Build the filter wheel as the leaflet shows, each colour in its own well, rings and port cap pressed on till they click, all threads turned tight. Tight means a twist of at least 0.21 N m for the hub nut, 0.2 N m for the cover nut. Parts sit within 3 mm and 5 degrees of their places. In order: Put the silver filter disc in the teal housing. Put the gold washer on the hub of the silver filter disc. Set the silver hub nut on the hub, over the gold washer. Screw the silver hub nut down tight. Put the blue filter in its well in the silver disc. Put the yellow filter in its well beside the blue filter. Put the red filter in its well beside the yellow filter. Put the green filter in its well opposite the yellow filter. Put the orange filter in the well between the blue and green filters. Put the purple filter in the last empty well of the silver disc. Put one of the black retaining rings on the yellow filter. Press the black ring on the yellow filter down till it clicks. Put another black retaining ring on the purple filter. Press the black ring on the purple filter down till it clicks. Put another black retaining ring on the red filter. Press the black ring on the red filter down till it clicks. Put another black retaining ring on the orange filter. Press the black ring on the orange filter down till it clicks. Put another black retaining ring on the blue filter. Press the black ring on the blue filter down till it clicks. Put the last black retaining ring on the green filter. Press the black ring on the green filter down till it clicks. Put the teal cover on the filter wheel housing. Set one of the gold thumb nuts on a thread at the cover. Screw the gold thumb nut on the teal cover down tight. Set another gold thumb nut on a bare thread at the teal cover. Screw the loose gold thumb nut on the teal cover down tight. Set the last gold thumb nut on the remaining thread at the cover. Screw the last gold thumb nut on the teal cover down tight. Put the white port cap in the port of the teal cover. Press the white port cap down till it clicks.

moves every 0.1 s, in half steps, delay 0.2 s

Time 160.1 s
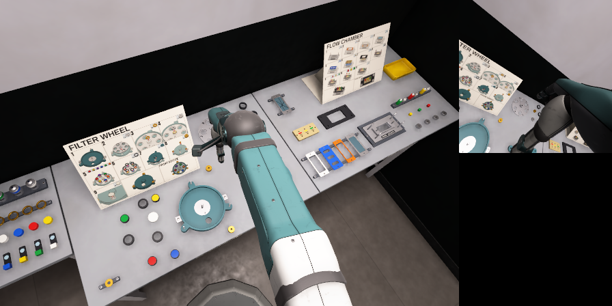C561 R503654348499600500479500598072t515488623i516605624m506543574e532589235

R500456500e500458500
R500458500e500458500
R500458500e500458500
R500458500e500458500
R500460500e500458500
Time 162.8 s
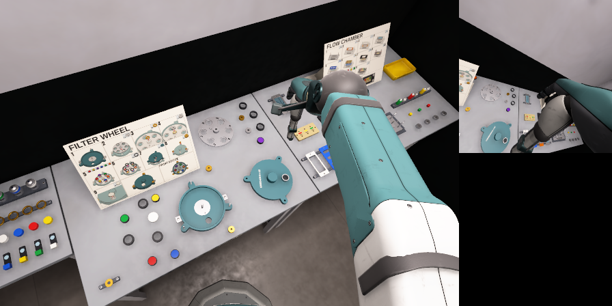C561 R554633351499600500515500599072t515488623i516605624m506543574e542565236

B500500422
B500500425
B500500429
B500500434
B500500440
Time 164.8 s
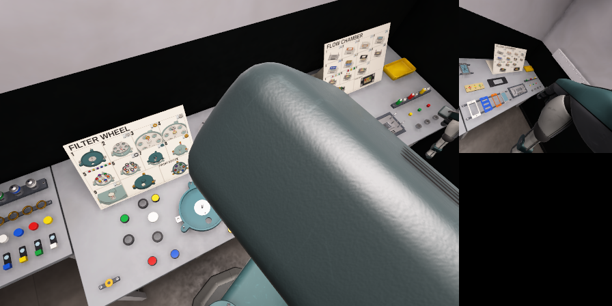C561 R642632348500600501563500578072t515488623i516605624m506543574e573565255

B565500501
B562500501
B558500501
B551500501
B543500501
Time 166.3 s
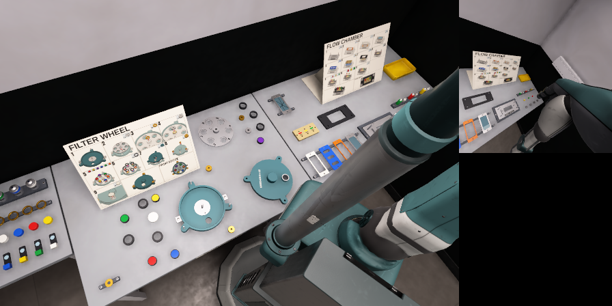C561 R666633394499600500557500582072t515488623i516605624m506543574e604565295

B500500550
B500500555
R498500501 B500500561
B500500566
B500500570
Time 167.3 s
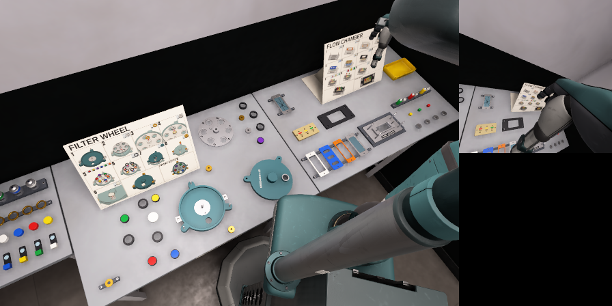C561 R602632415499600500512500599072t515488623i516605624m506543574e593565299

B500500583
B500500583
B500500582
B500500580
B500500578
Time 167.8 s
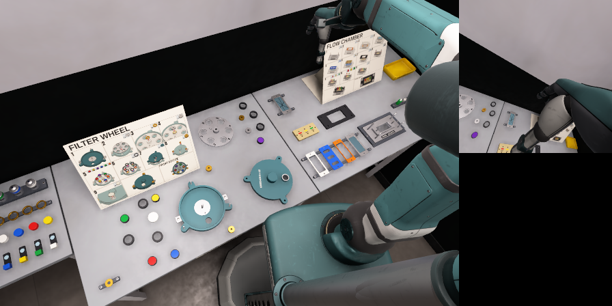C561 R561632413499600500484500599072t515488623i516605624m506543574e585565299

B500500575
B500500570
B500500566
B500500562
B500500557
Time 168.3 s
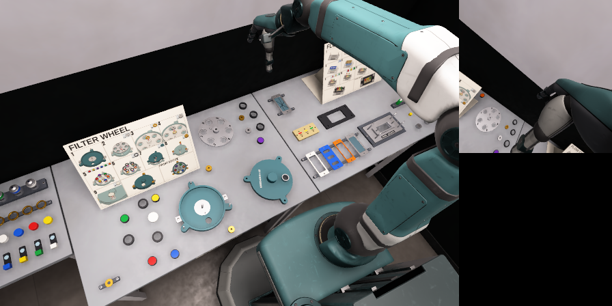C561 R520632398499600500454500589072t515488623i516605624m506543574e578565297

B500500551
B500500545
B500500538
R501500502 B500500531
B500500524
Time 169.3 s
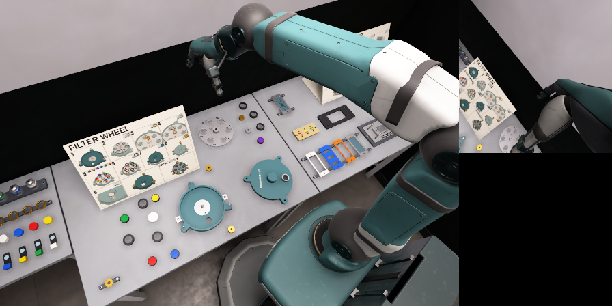C561 R493632378499600500434500575072t515488623i516605624m506543574e573565294

hold
R502514506t500504501i499496501
R505530513500502500500t500512501i499489501
R506550521498506501500t500511501i500489501
R508564527497512503500t500513500i500487500
R510580533496516506500t500512500i500487500
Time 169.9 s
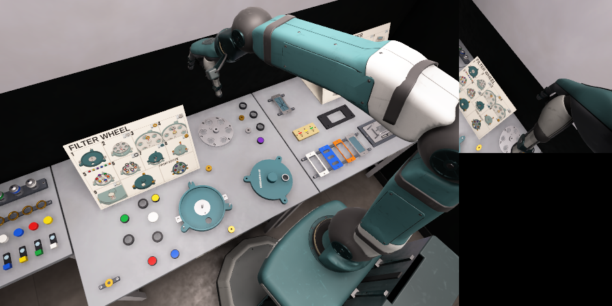C561 R494639380499600499436500577057t515497624i515595625m506543574e571565296

R512592538496520508500t500513500i500487500
R515598541495522510500t500514500i500487500
R515598541495524510500t500505500i500496500
R515598541495524510500t500514499i501487499m500500498
R514598539496524512500t500502500i500498500m500500501
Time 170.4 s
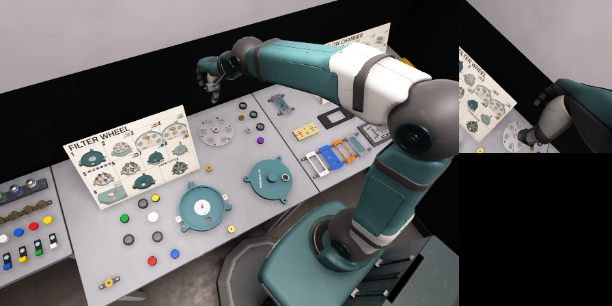C561 R496663390491599495452500588031t515515624i515578625m506543574e564568307

R515598541497526514500t500502500m500500501
R515598541495526515500m500500501
R517600541495526515500
R517600541497528516500
R517598541498526518500
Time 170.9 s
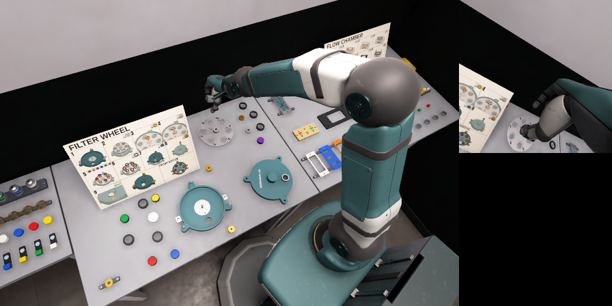C561 R499691401478597493474501597026t515518624i515575625m506543574e555578325

R517600541500526517500
R517600541500526519500
R516600539500526519500
R516598539500524519500
R516600539502524518500
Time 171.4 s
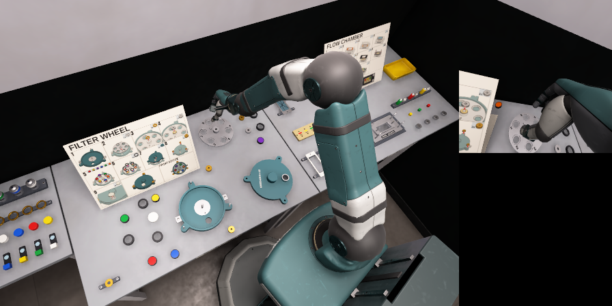C561 R502718411461592499498501600027t515518624i515576625m506543574e548595344

R516600539502522518500
R516600539504520518500
R516600539504518518500
R514596538504516516500
R512584532504512511500
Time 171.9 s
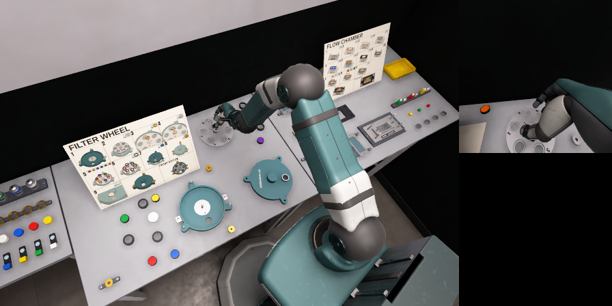C561 R505742421448585508516500599027t515518624i515576625m506543574e545621359

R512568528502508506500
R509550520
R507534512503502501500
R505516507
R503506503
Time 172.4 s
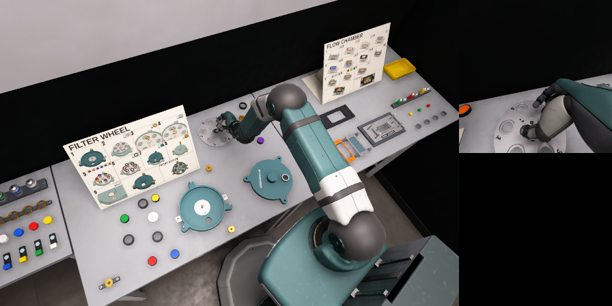C561 R507761428443581514524500597027t515518624i515576625m506543574e546639364

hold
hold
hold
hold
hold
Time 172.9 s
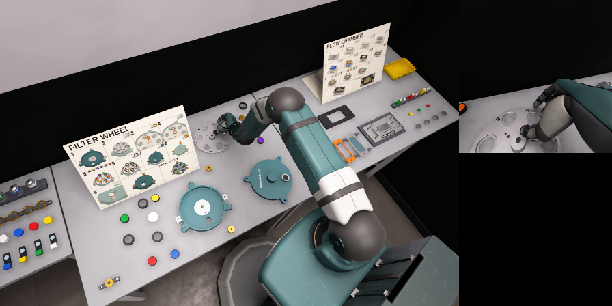C561 R507763429443581515525500597027t515518624i515576625m506543574e546640364

R493496488
R489494474498496501500
R484494463500494500500
R480496456500494500500
R483502464500494500500
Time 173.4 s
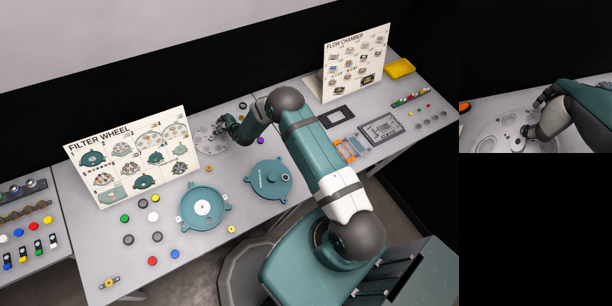C561 R505762424443581513522500597027t515518624i515576625m506543574e544638363

R487508477
R493508488
hold
hold
hold
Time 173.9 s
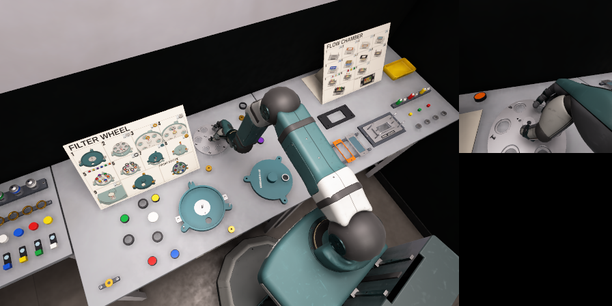C561 R503763418442581512519500598027t515518624i515576625m506543574e542638362

R497508497500500500500t500503500i500498500
R499518496t500508499i500493499m500500498
R499526498t500503500i500498500m500500499
R500526500t500508499i500492499m500500498
R500522500t500498501i500501501m500500501
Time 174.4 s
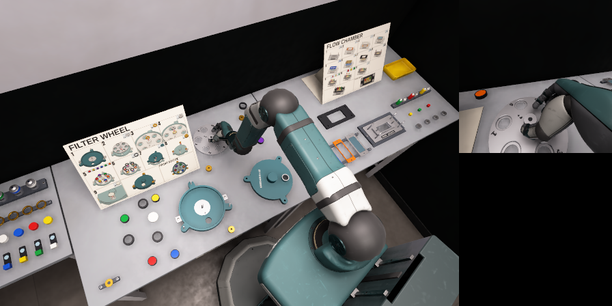C561 R502766418442581511519500598019t515523624i515571625m506543573e541641362

R502516499t500503500i500497500
R500508500t500502501i500497501
Rt500505500
Ri500495500
Rt499505500i500494500
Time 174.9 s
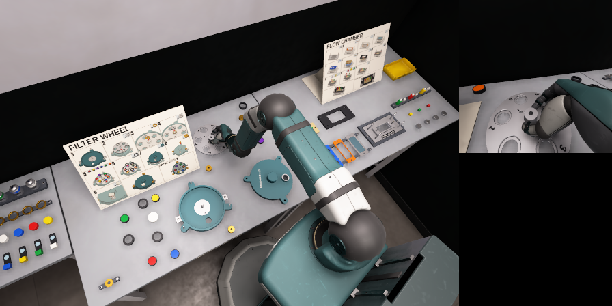C561 R502770418442581511519500598014t516527625i515568626m506543574e541644362

Rt500505500i500498500
Rt499503499i500495499
Rt500509497i501489497m500500498
Rt501514495i502483494m500500497
Ri502485495m500500497
R500500500499498498500t501515496i502484495m500500497
R500494500498492488500m500500497
R498490501496484478500t501513496i502487496m500500497
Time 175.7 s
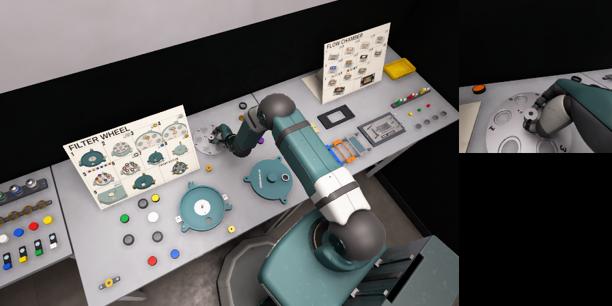C561 R502770418442581511519500598010t516529624i515565625m506543571e541644362

R495490504497474469500t501511497i502489497m500500497
R491490505499464462500t501513496i502488496m500500497
R491492503501460461500t501515496i502486496m500500497
R492494503503456463500i502485495m500500497
R494496500508454463500
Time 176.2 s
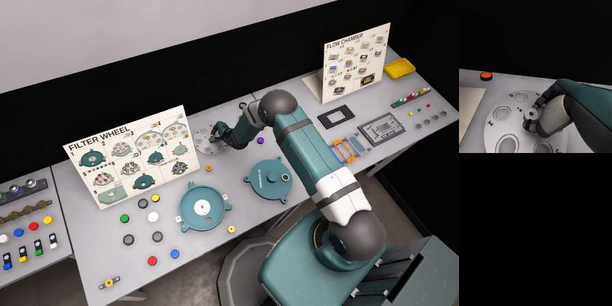C561 R502769418468595498492500600010t516529624i515565625m506544566e540639361

R493496498509452465500m500501498
R491496499512452468500
R493496498514452469500
R494496496518452472500
R494498494520452474500
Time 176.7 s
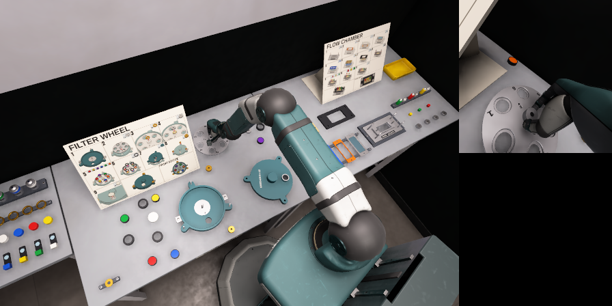C561 R501769418498600499453500588010t516529624i515564625m506544563e538637360

R495500493523452475500
R497500492527454475500
R497500492528456477500
R499500492529460481500
R500500494527468486500
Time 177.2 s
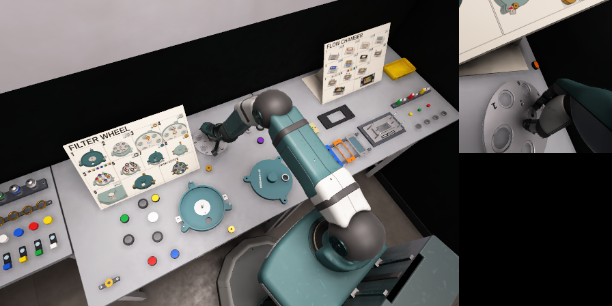C561 R501769417519594529417500556010t516529624i515564625m506545563e536638358

R501502496521478488500t500511497i502489497
R501504497512488493500t500504499i501496499
R501506497t500499500i500501500
Rt500497500i500503500
R500502500498502501500t500495500i500505500
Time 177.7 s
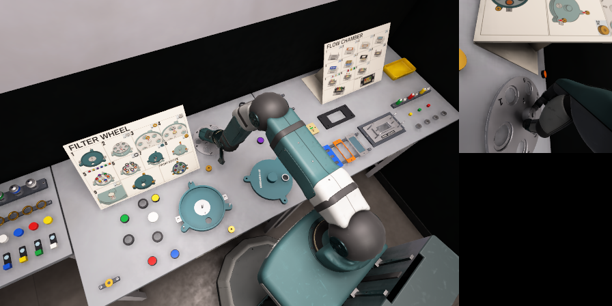C561 R501769417520586547408500540011t516529624i515565625m506545563e535640358

R501502502491510503500t500492500i500507500m500499505
R501498504482518509500t499494500i500505500m500500506
R502498506476528515500t499495500m500500506
R501498508471538519500m500500506
R502498506470542522500t499500500m500499505
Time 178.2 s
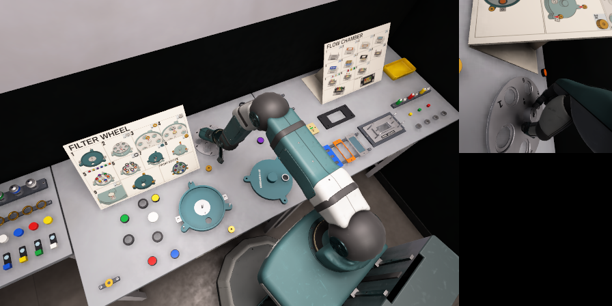C561 R501769417520591537413500549022t516521624i515573625m506544568e535639358

R502498506473546525500
R504498505475548526500t500501500m500500502
R506498506478548527500
R506500506482548528500
R506500504485546529500
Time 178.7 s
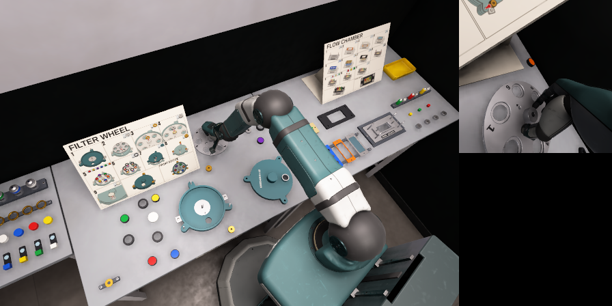C561 R501769417507600505441500581023t515521624i515573625m506543574e538638360

R507500502488546532500
R508500499489548534500
R508502499491546535500
R508504499497544537500
R508504497499542539500
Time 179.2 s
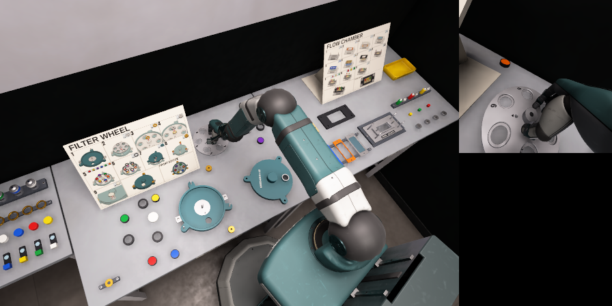C561 R502769418476597496482500598022t515521624i515573625m506543574e540639361

R508504497501538538500
R506504498503528533500
R506504498503520526500
R504502499504512516500
hold
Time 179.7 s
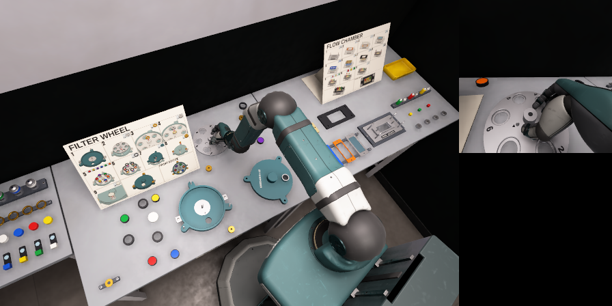C561 R502770418444582510517500598022t515521624i515573625m506543574e541644362

R500502500500500500500
hold
hold
R499500498
R499502496t500504500i500495500
hold
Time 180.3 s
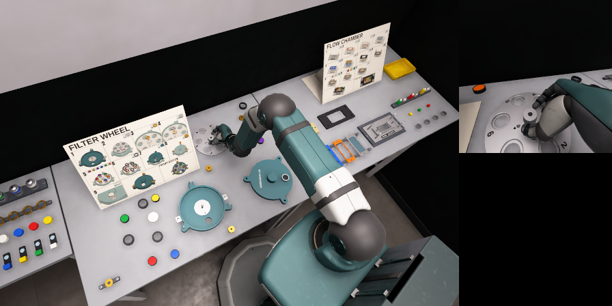C561 R502770417442581511519500598022t515521624i515573625m506543574e541644362

hold
Rt500504500i500495500
Ri500495500
Rt500504500i500495500
Rt500504500i499500500
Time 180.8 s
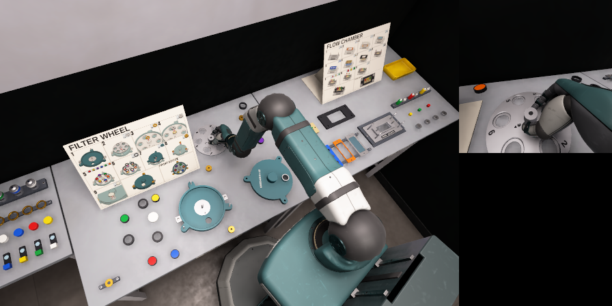C561 R502770417442581511519500598014t516526624i515567626m507543574e541644362

Rt500501500i500497499
Rt500507498i501491497m500500499
Rt500512497i502485496m500500497
R498500501499498498500t500514496i502484495
R498494501498492490500t500514496m500500497
R496490501497484480500t500512497i502487497m500500497
R492490503497474469500t500510497i502489497m500500497
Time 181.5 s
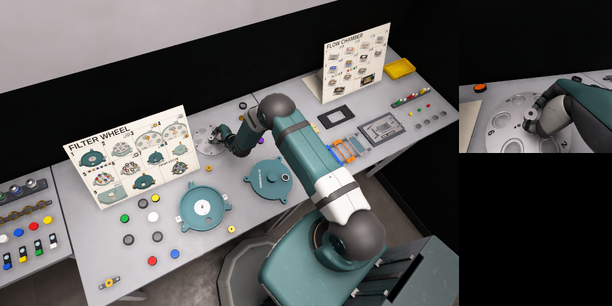C561 R502770417445583509516500599011t516528624i515564625m507544571e541643362

R491492503499464462500t501512497i502487497m500500497
R492494503502458459500t502514496i502485495m500500497
R492492503505456460500m500500497
R492494501508454463500m500500497
R491496499509452465500t502515496m500500497
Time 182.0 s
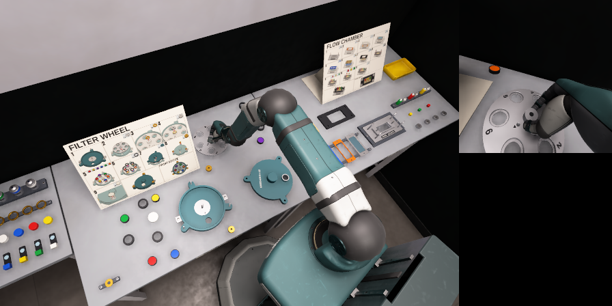C561 R502769417475597496483499598011t515528624i515564625m507544566e540638361

R493496498512452468500
R495496498513456472500
R495496498513464478500m500501499
R495498498509474484500t501511497i502490497
R497502499505486492500t500504499i501496499
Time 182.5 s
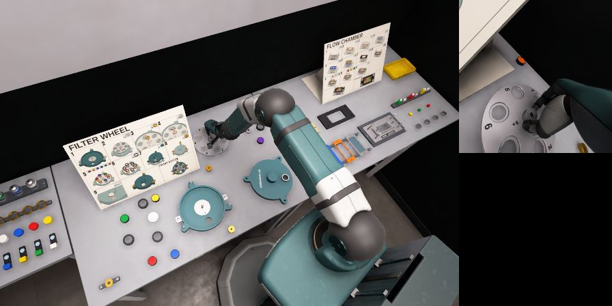C561 R501769417506600504442500582011t516528624i515563625m507544563e538637359

R500504500t500499500i500501500m500499501
R502502499t500497500i500503500
R502502499498502501500t500495500i500505500
R502502499495508504500t499493500i500508500m500499505
R503502501495516508500t500496500m500500506
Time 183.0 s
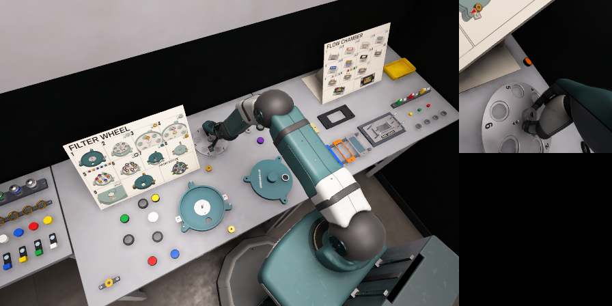C561 R501769417507600505440500580017t516524624i515568625m507544564e537638359

R503500501493518511500t500498500i500504500m500500506
R503500501495516510500m499501506
R500500500496510506500
R500500500
R500500500m500500502
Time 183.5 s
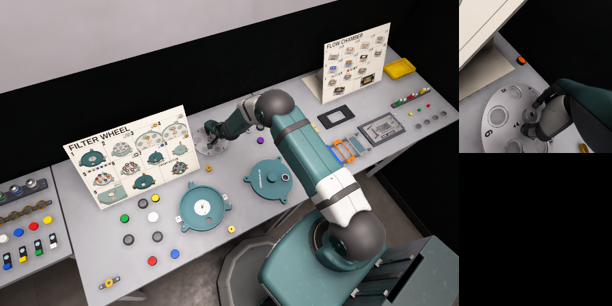C561 R501770417500600500450500587023t516520624i515573625m506544573e538638360

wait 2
R499500498t500505500i500496500
R499498496
Ri500496500
R500500500t499504500i499496500
Ri499496500
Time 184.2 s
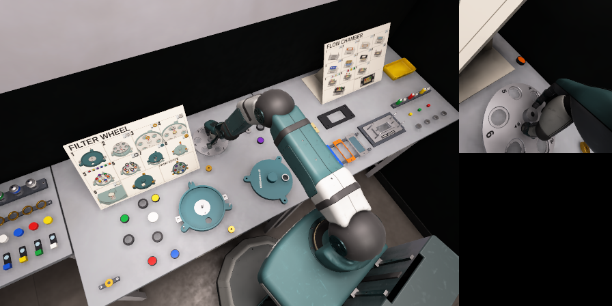C561 R501769417500600500450500587018t516524624i516570625m506543574e538638360

Rt500503500i500495500
Rt500504500i500495500
Ri500499500
R500498500t500502499i500496499
R502486499t501507498i502491497m500500498
R507474495t501513496i502485495m500500497
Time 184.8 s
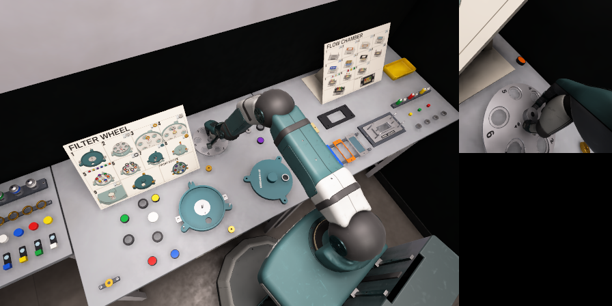C561 R501769417500600500450500587012t515528624i515566626m506544574e538638360

R527468486500504500500t501515496i502484495m500500497
R551470471500506500500t501511497i502489497m500500497
R569472460500508500500t501505499i501495499m500500497
R581476454500510500500t500504499i500496499m500500497
R585480448500510500500t499495503i498506504m500500504
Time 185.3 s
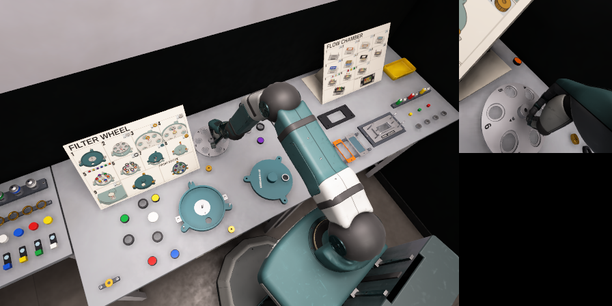C561 R509762412500600500453500588000t516540621i517553622m506544571e542627359

R584482444500512500500t499496503i499506504
R582484438497512499500t499498503i499504503
R581486435497510499500t500502501i501497501
R574486428499510498500t500505500i501495500
R566484423500508500500t500506500i501494500
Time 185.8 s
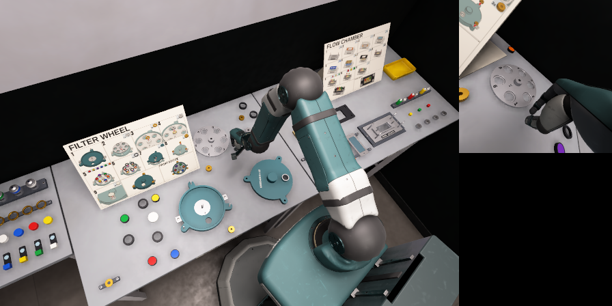C561 R531757397500600500463500593000t515537624i516558626m506544574e551617359

R550486414t500503499i500496499
R532486407t501508497i501490496m500500498
R506488404499490498500t501514495i502484494m500500497
R479490406499482498500t500507498i501492498m500500497
R452492413497474499500t501504499i501496499m500500497
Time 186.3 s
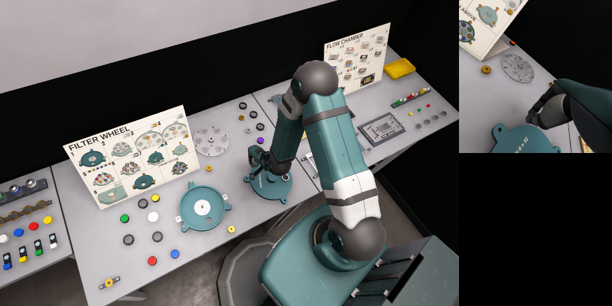C561 R544752371500600501464499593000t515541624i517551625m506544572e552613358

R432496423498470501500t501503499i501497499m500500497
R420498433500466500500m500500497
R412500440500464500500
R406500445498466501500
R401502449498466501500
